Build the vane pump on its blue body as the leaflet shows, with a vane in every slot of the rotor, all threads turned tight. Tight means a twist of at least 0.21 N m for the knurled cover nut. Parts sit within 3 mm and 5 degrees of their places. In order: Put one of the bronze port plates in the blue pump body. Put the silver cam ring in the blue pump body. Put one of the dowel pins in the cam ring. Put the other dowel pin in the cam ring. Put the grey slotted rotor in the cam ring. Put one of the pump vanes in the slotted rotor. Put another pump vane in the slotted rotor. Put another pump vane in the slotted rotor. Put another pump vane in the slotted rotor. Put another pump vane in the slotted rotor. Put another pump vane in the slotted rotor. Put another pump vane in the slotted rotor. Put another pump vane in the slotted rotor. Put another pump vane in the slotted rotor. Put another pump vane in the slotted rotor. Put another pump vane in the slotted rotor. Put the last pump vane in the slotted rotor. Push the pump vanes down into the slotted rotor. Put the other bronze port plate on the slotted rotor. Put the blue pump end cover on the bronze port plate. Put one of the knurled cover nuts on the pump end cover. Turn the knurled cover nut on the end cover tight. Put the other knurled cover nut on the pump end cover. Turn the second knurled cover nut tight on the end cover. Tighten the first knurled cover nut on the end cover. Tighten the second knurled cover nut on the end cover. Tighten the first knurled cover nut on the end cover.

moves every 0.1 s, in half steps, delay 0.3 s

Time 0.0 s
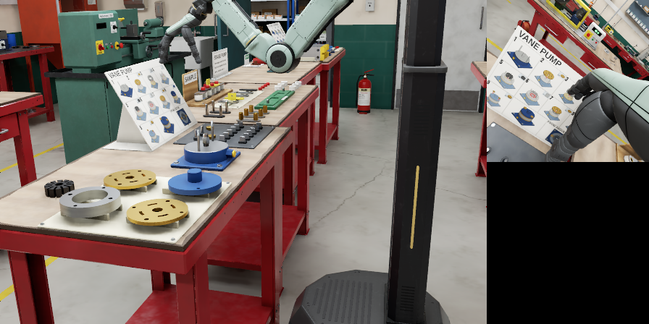C518 R446557731500600500403500525115t519487648i527625649m505626650r484626645e537554702

hold
R507502495
R518504487
R541508475
R564510460
R584516448
R598518440
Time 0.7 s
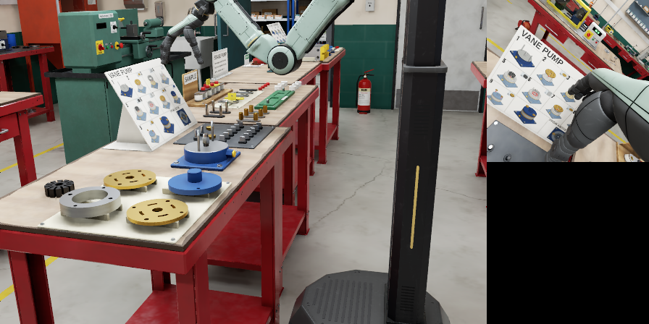C518 R448558730500600500403500525115t519487648i527625649m505626650r484626645e539555701

R604520437
R607522435
R600522438
R586518446
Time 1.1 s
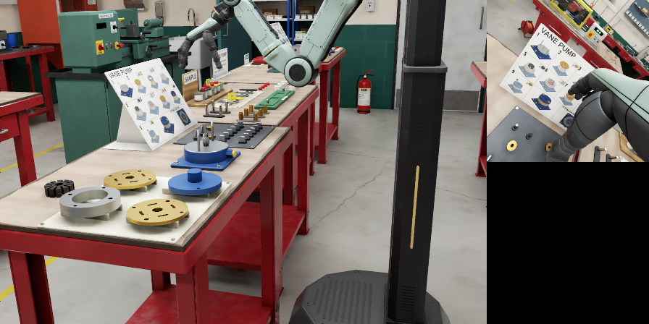C518 R468561718499600500403499525115t519487648i527625649m505626650r484626645e552565694

R566514459
R543510473
R523506486
hold
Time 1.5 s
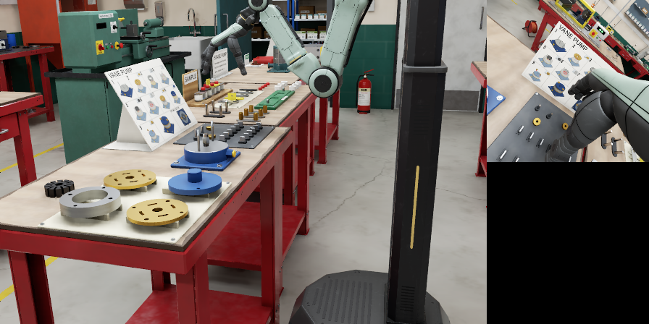C518 R487565706499600501403499525115t519487648i527625649m505626650r484626645e571572685

hold
hold
B500500501
B499500505
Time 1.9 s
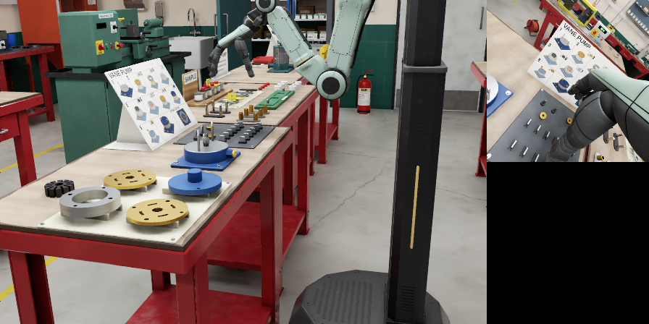C518 R493566703500600500403500525115t519487648i527625649m505626650r484626645e577574682

B497500510
B496500516
B495500521
B493500525
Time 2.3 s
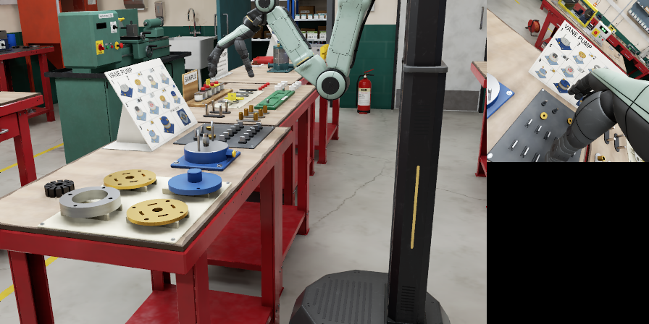C518 R493566702500600500403500524115t519487648i527625649m505626650r484626645e577574682

R500500498 B492500529
B491500534
B490500538
B489500542
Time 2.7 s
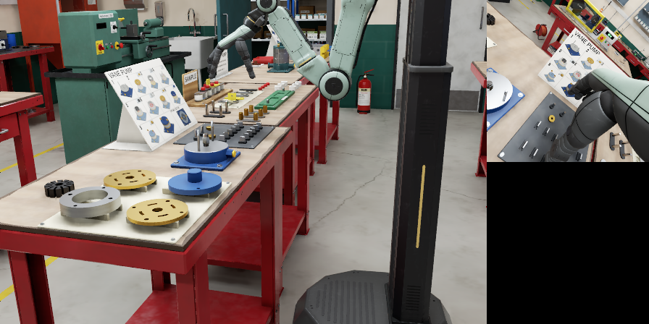C518 R494566693500600500402500517115t519487648i527625649m505626650r484626645e578574679

B488499546
B486499551
B486499553
B485499555
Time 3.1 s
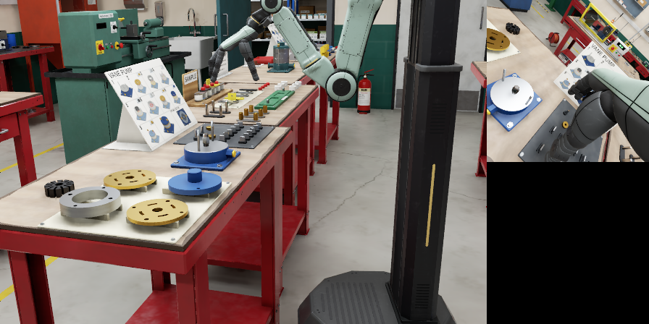C518 R497566677500600500400500505115t519487648i527625649m505626650r484626645e582574674

B484499558
B483499561
R501498498 B483499564
B483499565
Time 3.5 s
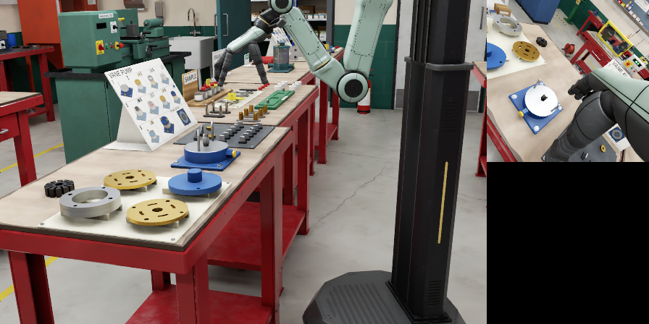C518 R504566656500600500401500488115t519487648i527625649m505626650r484626645e588574668

B483499567
B482499568
B481499569
B481499569
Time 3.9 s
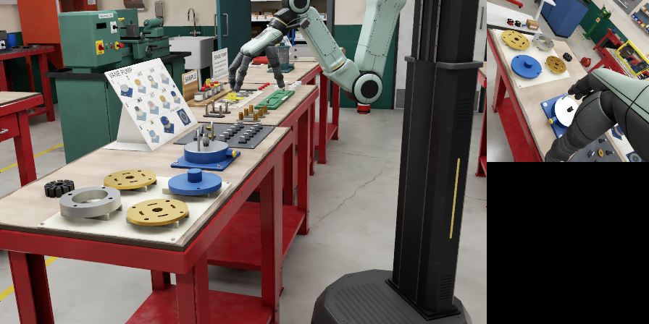C518 R517566633500600500405500469115t519487648i527625649m505626650r484626645e597574662

B482499570
B482498569
B482498569
B482499566
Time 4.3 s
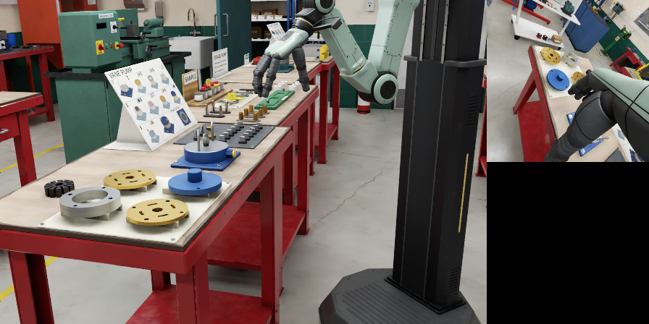C518 R536566612500600500414500450115t519487648i527625649m505626650r484626645e607574657

B482499564
B483499564
B483499563
B484499560
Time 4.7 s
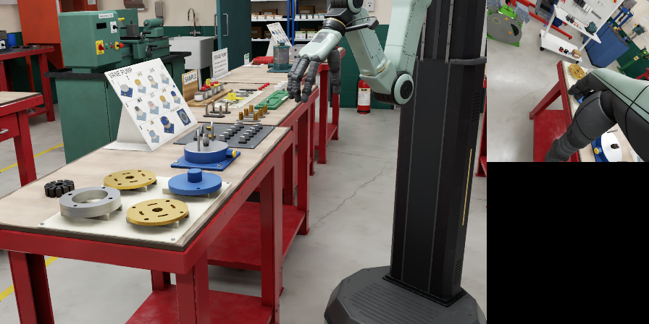C518 R558566595500600500426500433115t519487648i527625649m505626650r484626645e619574654

B485499558
B486499555
B486499551
B487499547
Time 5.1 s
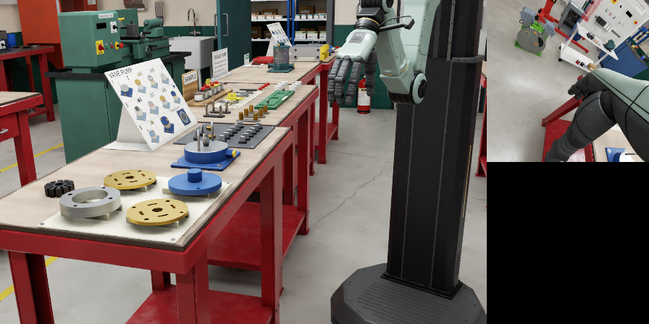C518 R578566586500600500439500421115t519487648i527625649m505626650r484626645e629574654

B488499544
R498500500 B489499540
B491499536
B492499531
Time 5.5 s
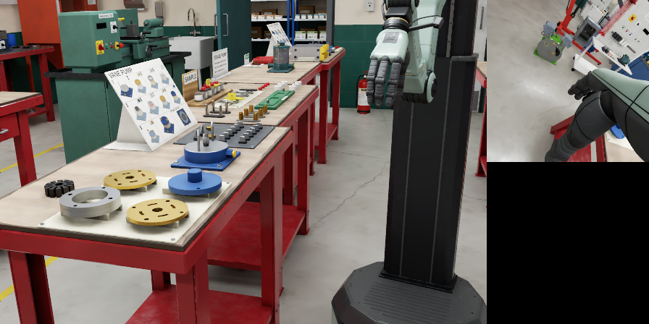C518 R601566580500600500454500411115t519487648i527625649m505626650r484626645e638574656

B493499527
B494499522
R498500502 B495499518
B496499513
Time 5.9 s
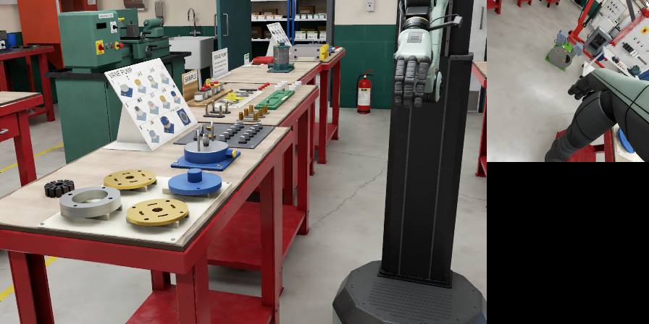C518 R614566578500600500464500407115t519487648i527625649m505626650r484626645e644574658

B498499508
hold
B504499501
B509499501
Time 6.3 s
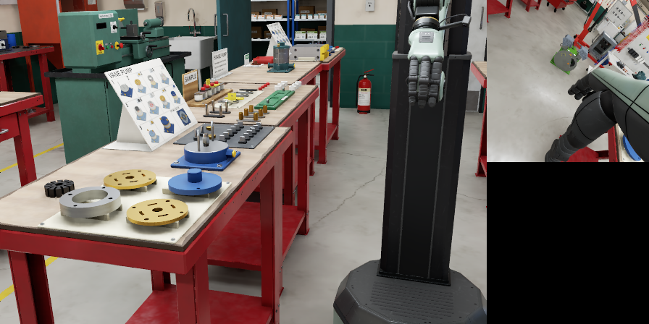C518 R621566578500600500468500405115t519487648i527625649m505626650r484626645e647574659

B516499502
B522499503
B528500505
B534500506
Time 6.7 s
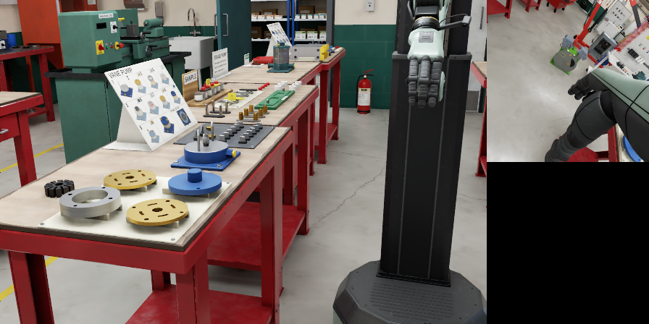C518 R619566576500600500468500405115t519487648i527625649m505626650r484626645e646574658

B539500505
B544500504
B549500505
B553501504
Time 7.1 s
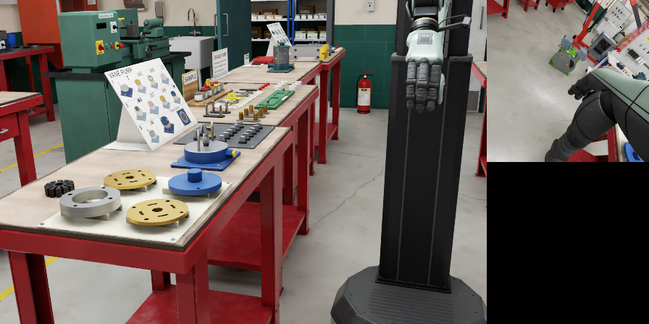C518 R615566563500600500468500405115t519487648i527625649m505626650r484626645e642574646

B556501504
B558501502
B561501501
B563501501
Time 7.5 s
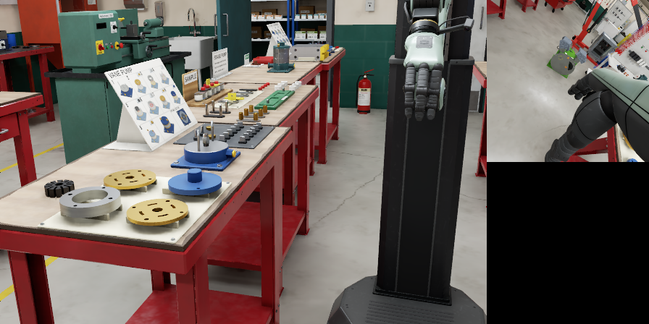C518 R609566545500600500468500405115t519487648i527625649m505626650r484626645e635574626

B563501500
B563501500
B563501499
B562501498
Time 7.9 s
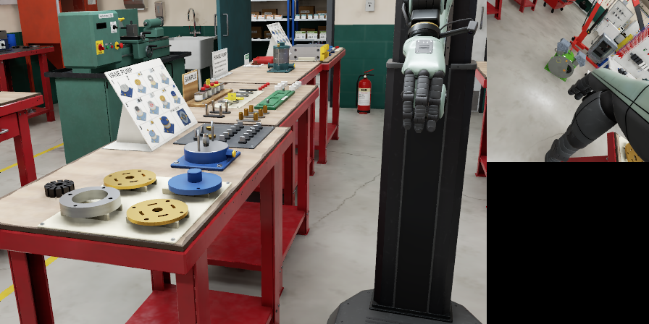C518 R600566519500600500468500405115t519487648i527625649m505626650r484626645e626574601

B560500497
B558500497
B555500499
B551500500
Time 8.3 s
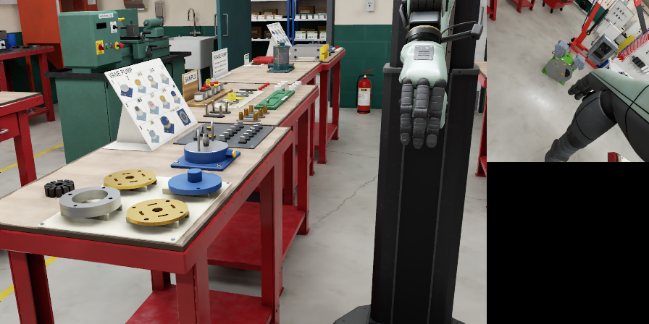C518 R590566489500600500468500405115t519487648i527625649m505626650r484626645e618574574

B546500499
B542500499
B537500499
B532500500
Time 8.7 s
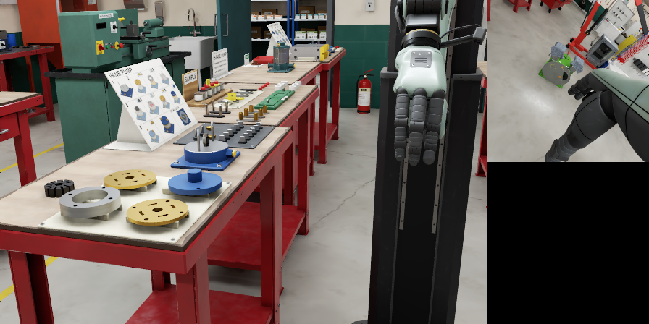C518 R583566469500600500468500405115t519487648i527625649m505626650r484626645e609574551

B526500500
B520500500
B513500499
B507500499
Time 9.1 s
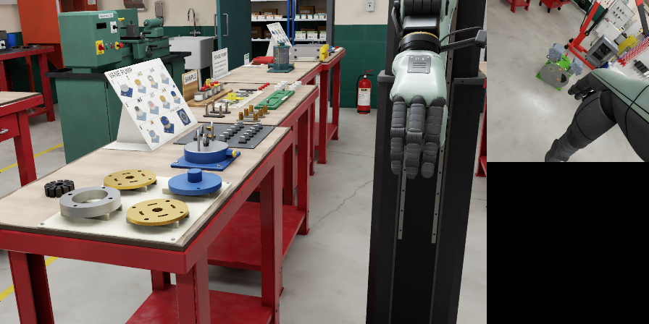C518 R577566452500600500468500405115t519487648i527625649m505626650r484626645e604574535

hold
B500500496
B501500490
B502500485
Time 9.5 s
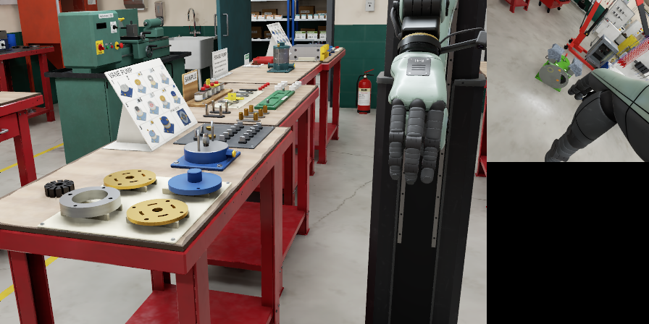C518 R575566447500600500468500405115t519487648i527625649m505626650r484626645e602574529

B503500481
B504500476
B505500472
R498500502 B505500468
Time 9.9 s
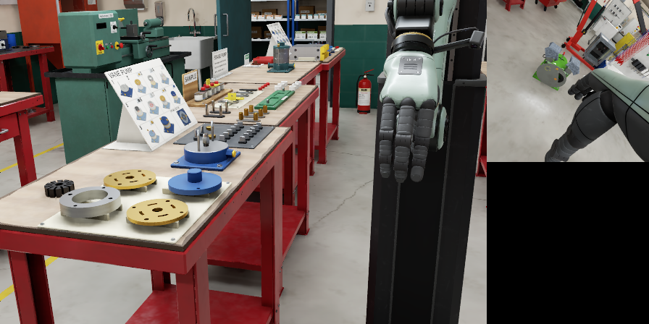C518 R572566448500600500465500406115t519487648i527625649m505626650r484626645e601574529

B506500464
B506500459
B507500455
B508500452
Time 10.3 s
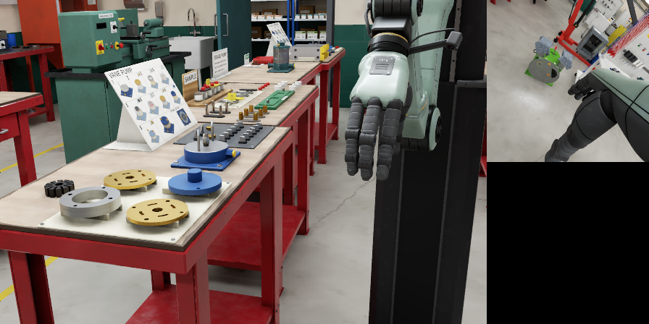C518 R560566451500600500456500410115t519487648i527625649m505626650r484626645e597574529

B508500449
B508500446
B509500443
B510500440
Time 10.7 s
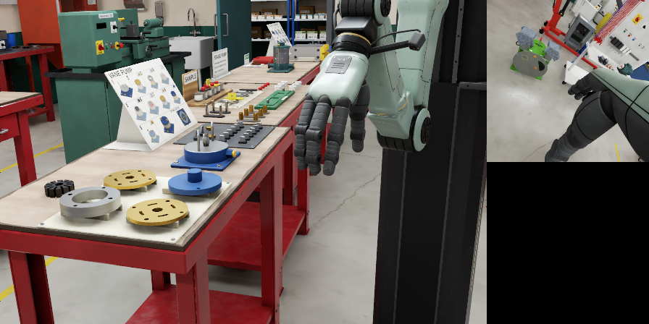C518 R545566456500600500446500416115t519487648i527625649m505626650r484626645e591574529

B510500437
B510500435
B511500434
B511500432
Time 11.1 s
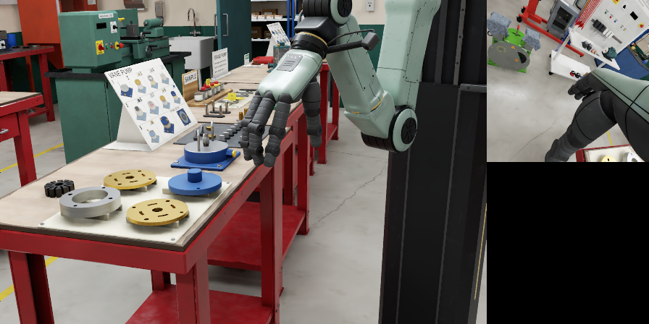C518 R523566468500600500430500429115t519487648i527625649m505626650r484626645e583574530

R498500501500502500500 B511500430
B511500430
B511500429
B511500429
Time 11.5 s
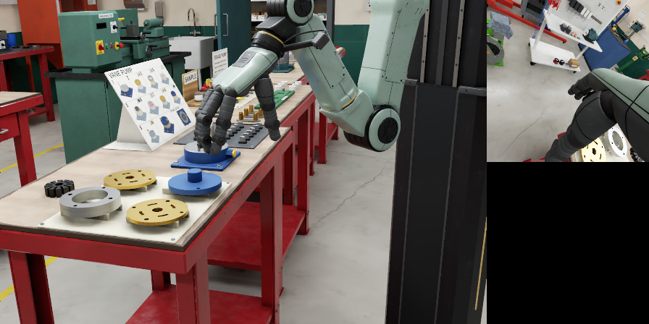C518 R503566485500600500417500445115t519487648i527625649m505626650r484626645e575574533

B512500429
B512500429
B511500429
B511499431
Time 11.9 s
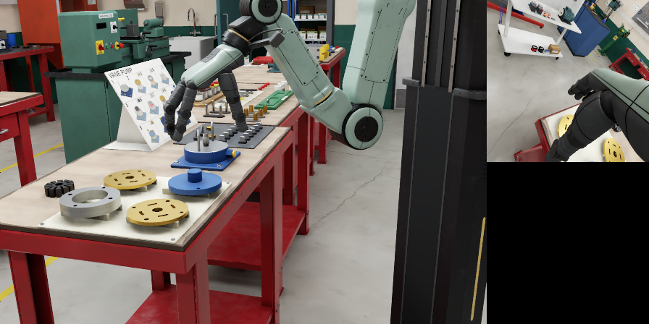C518 R486566507500600500407500464115t519487648i527625649m505626650r484626645e566574538

B511499433
B510500435
B510500437
B510500439
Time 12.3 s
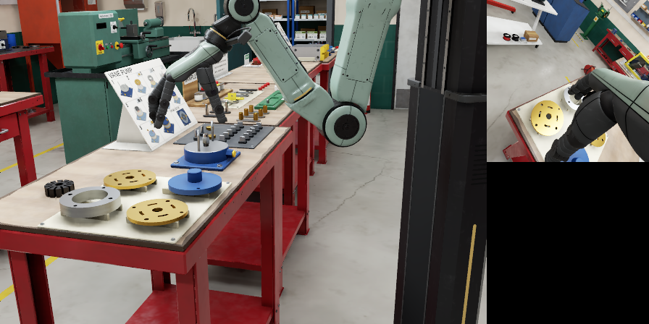C518 R474566531500600500401500485115t519487648i527625649m505626650r484626645e560574545

B510500442
B509500445
B508500448
B507500452
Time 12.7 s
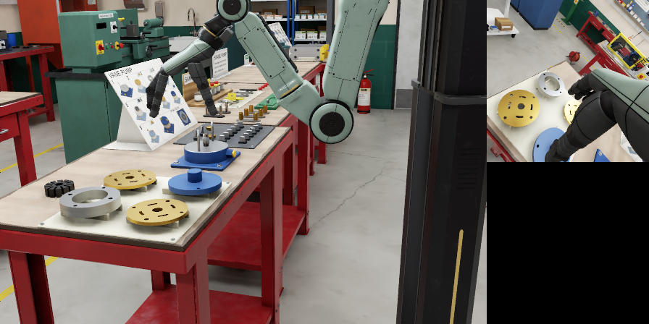C518 R469566554500600500400500504115t519487648i527625649m505626650r484626645e555574552

B507500457
R501500498 B507500461
B506500464
B505500468
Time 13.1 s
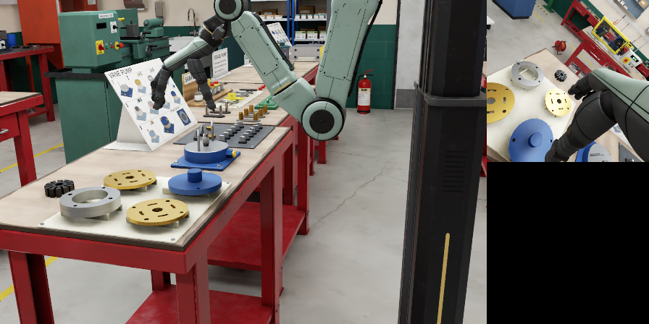C518 R467566574500600500402500519115t519487648i527625649m505626650r484626645e552574558

B505500473
R502498498 B504500478
B503500483
R498500498500498500500 B502500488
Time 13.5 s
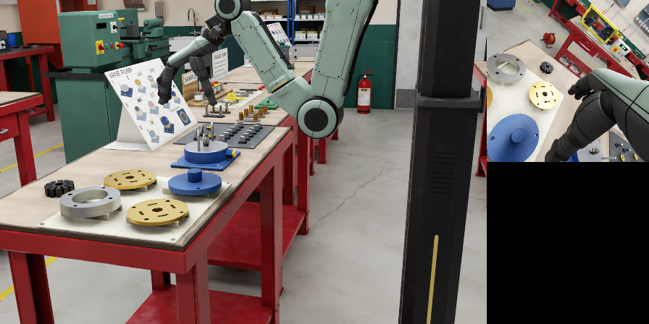C518 R468566587500600500404500529115t519487648i527625649m505626650r484626645e551574563

B502500493
hold
hold
hold
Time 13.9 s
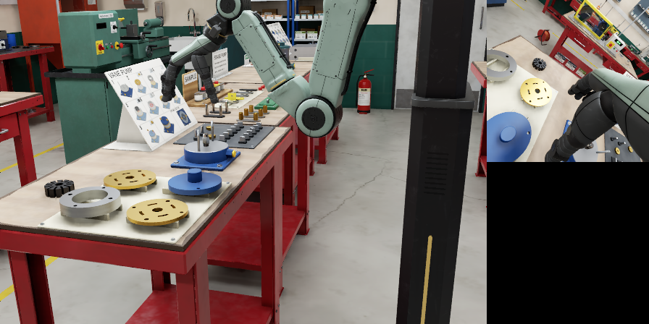C518 R469566593500600500406500533115t519487648i527625649m505626650r484626645e550574566

B500500500
R500510500e500510500
R500526500e500526500
R500538500e500538500
R500540500e500542500
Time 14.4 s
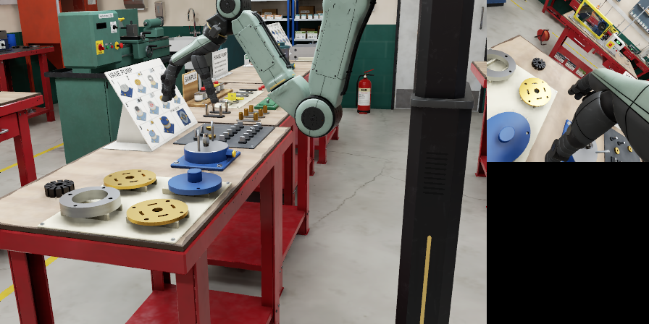C518 R469566594500600500406500533115t519487648i527625649m505626650r484626645e550574566

R500534500e498536502
R500520500e498522502
hold
hold
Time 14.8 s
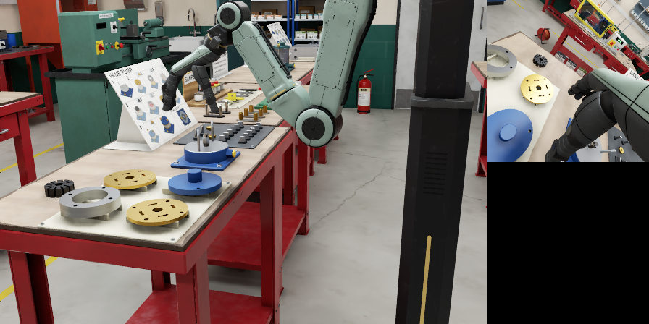C518 R469574594500600500406500533115t519487648i527625649m505626650r484626645e550581566

hold
hold
R500500500
Rt500495498i500507497m500503498r500501500
